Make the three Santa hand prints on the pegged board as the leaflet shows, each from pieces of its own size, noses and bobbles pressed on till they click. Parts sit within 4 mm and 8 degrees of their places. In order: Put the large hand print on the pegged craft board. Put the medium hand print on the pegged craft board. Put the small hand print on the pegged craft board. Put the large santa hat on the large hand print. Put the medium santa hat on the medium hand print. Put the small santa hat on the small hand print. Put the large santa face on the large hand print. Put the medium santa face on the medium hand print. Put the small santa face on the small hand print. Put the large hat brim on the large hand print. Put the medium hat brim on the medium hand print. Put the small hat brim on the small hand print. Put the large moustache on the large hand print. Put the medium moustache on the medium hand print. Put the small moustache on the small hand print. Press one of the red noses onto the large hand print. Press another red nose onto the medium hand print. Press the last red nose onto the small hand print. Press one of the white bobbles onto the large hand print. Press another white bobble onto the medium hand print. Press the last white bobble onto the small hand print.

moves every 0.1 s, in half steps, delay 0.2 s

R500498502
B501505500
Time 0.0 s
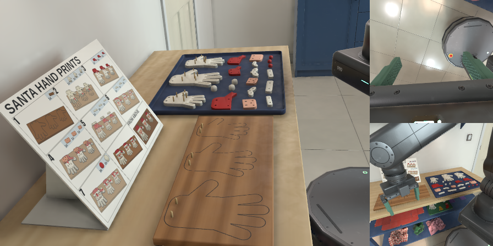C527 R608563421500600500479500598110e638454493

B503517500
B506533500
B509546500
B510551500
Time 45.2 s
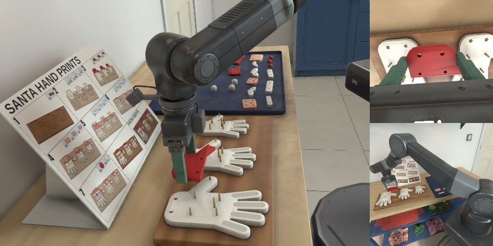C527 R490607406501600501520499598086e566510440

R494514464
R496506486
hold
R502498502
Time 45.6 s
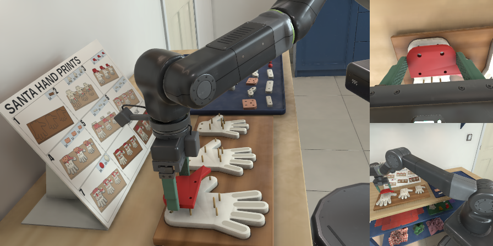C527 R486610392500600501521499598086e565523433

R502498502
R502500502
R500510502
R500520502
R500526502
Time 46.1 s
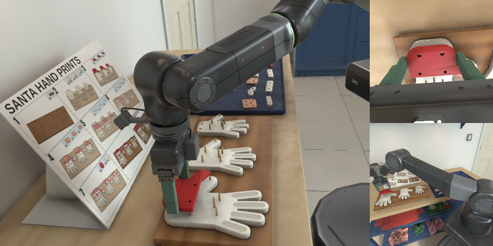C527 R486611391500600500521500598086e565525433

R502522502
R502512502
hold
hold
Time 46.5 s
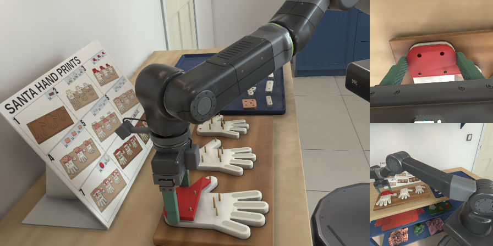C527 R486616391500600500521500598086e564528432

R502500502500500500512
hold
hold
hold
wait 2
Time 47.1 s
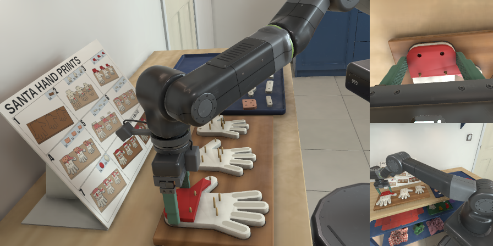C527 R486616391500600500521500598086e564528432

R501488506
R503472510
R507464529498500500496
R515468559
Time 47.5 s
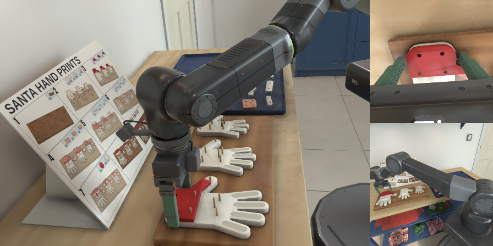C527 R486617391500600500521500598098e564528432

R518478587
R524488602500502500500
R527496610502502500496
R527498610
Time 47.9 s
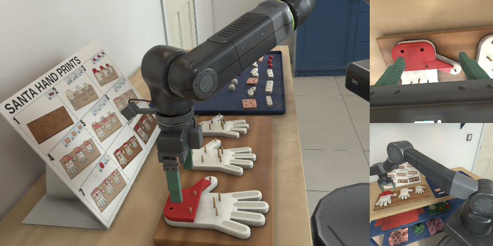C527 R488610402499600499520501598094e565513439

R525498610500502498496
R525498610
R525498610500502500496
R525498610
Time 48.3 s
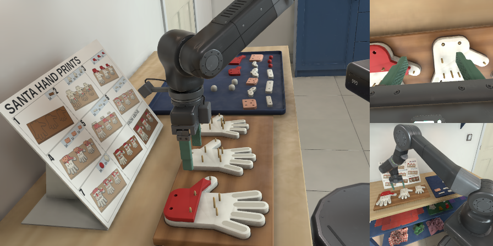C527 R493610423500600500521500598086e567499450

R527498610502502500500
R527498610
R525498610
R525498610500502500500
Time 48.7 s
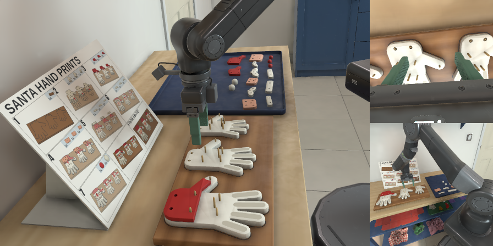C527 R499610446500600499523501597082e568490462

R527500608500502500497
R527500608
R525500608502502500500
R525500610
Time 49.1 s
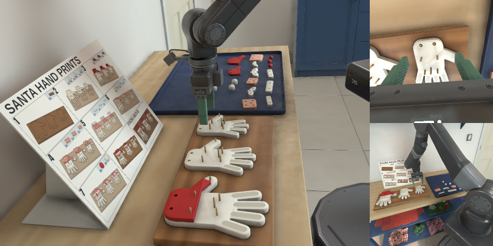C527 R505610473500600499524501597082e568484475

R527500610
R527502608500502500500
R525502608
R525502608502502500500
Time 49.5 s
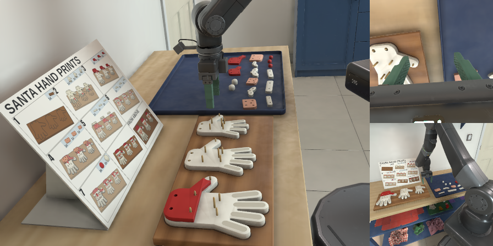C527 R510610497500600500525500597079e569480488

R525502608
R527502608
R527502608500502500500
R527502608
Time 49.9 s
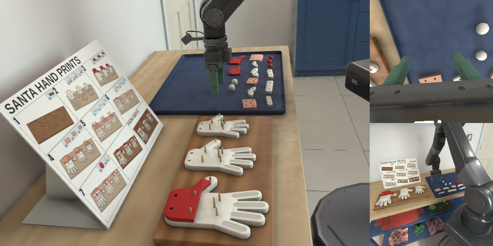C527 R515611520500600500526500597079e569479501

R525502608502502500500
R524502606502502500500
R526502606
R527502608
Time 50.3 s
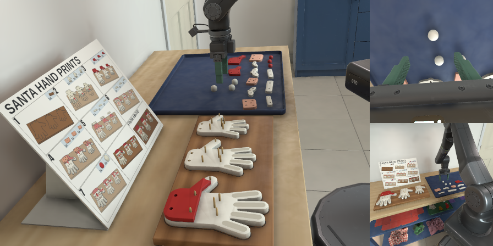C527 R521612544500600499527501596079e570480516

R527502608502502500500
R524502606
R526502606500502500500
R526502606500502500500
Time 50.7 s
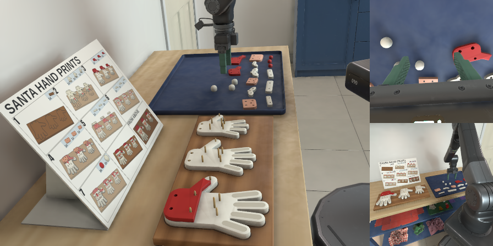C527 R526613568500600499528500596079e572483530

R526502606
R526502606502502500500
R524504602
R523508592
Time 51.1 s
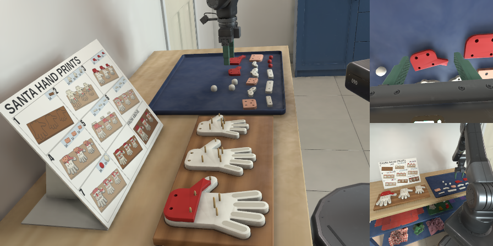C527 R531614591500600499529501596079e575488543

R518510572
R512514549
R507512525
R503506510
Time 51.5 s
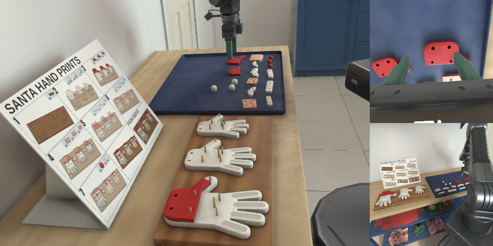C527 R536616611500600499530501595079e577495555

R502500502500502500500
hold
hold
R504510498
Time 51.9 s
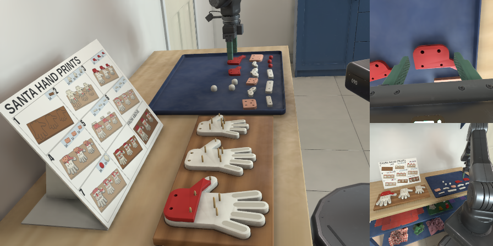C527 R537618614500600500530500595079e577498557

R504522496
R502526498
R502522498
R502514498
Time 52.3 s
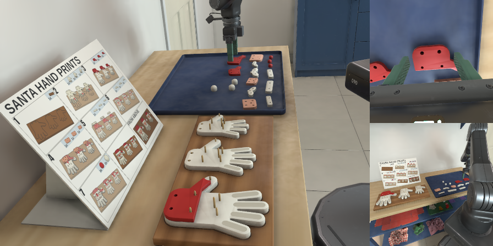C527 R537620614500600499531501595079e576499558

hold
hold
R502496500502500502496
hold
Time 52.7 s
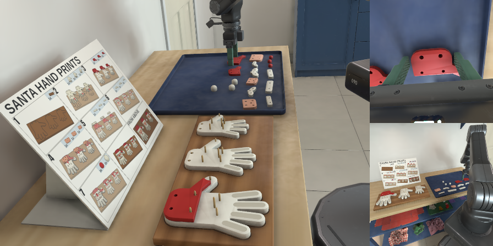C527 R537624614500600499531501595079e575501559

R502498498500500500500
R502498500500500500496
R502498500
R502498500500500500496
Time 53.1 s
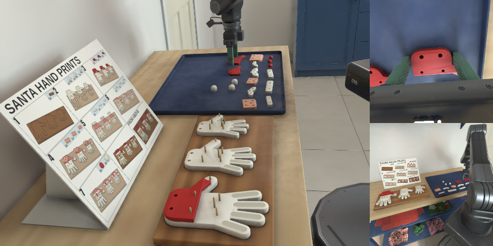C527 R537623614500600500531500595075e576501559

hold
R502498498500500500496
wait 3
R499486490
R495476476
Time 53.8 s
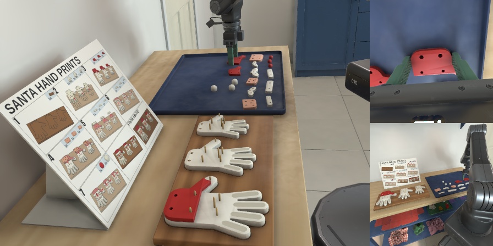C527 R537623614500600500531500595071e576501559

R490474449
R485480423
R479484408
R478488400500498500500
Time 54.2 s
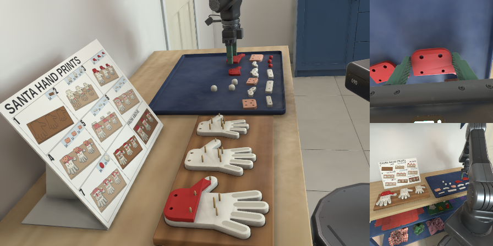C527 R535620606500600500531500595071e576497555

R478490396
R478490396498498500500
R478490396498498500500
R478492396
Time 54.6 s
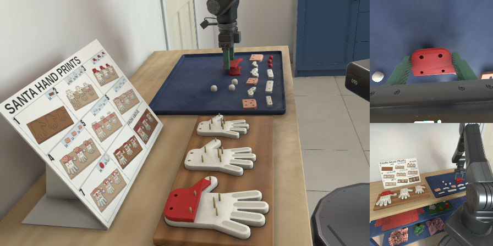C527 R530617585500600500530500595071e573490542

R478490396500498500500
R478490396
R478490396498498500500
R478490396498496500500
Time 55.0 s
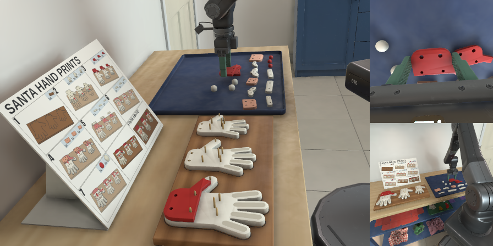C527 R524616563500600500528500596071e570485529

R478490396
R478490396
R478490396500498500500
R478492396
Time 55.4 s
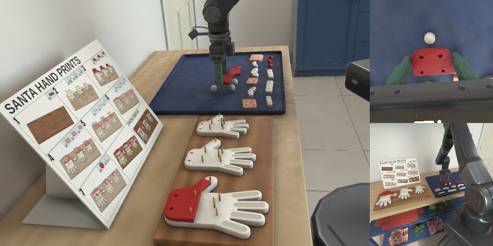C527 R519614540500600500527500596071e569482515

R478492396
R478490396498498502500
R478490396
R478490396500498500500
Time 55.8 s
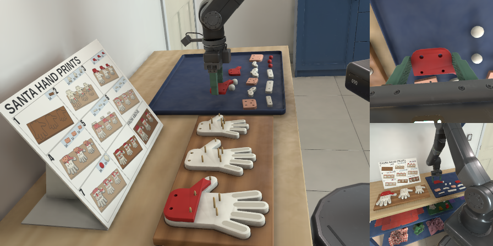C527 R514613518500600500526500597071e568481501

R478490396
R478490398498498500500
R478492398498496500500
R478492396
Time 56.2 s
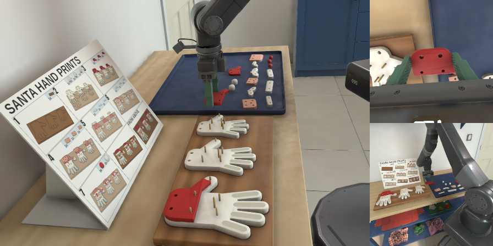C527 R508611495500600500525499597071e568481488

R478492396
R478490398
R478492398498498500500
R478492396
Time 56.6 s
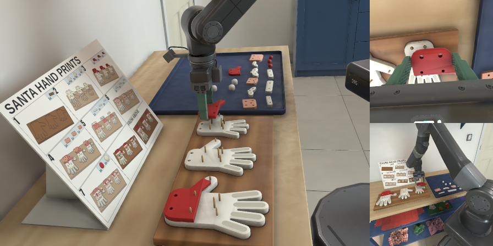C527 R503609472500600500523500597071e568484476

R476492396500498500500
R478496400500498502500
R479500406498498502500
R482502417498498500500
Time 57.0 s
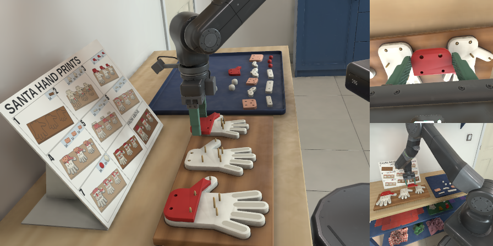C527 R498608450500600500522500598071e568489464

R487510441
R492514467
R498510486
hold
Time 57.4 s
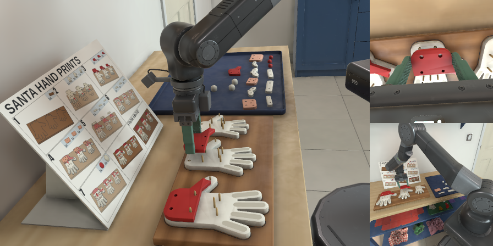C527 R494609435500600500521500598071e566496455

hold
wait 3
R500498504
hold
hold
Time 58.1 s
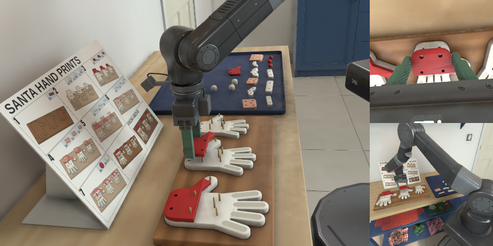C527 R494611433500600500521500598071e566497454

R502498502
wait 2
R502504502
R502510502
R502516502
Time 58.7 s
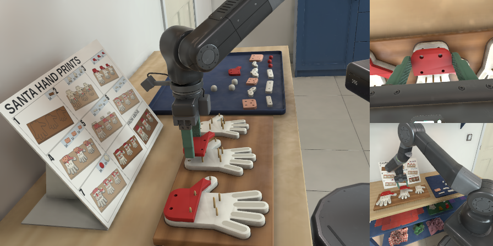C527 R494611433500600500521500598071e566497454

R502520500
R502520502
R502516502
hold
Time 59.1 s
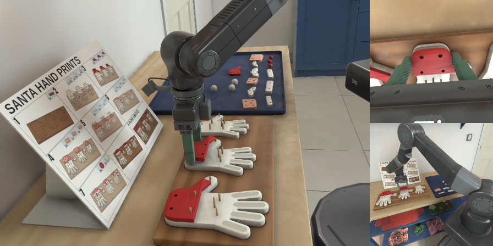C527 R494614433500600500521500598071e565499454

hold
hold
R502500502500500500512
hold
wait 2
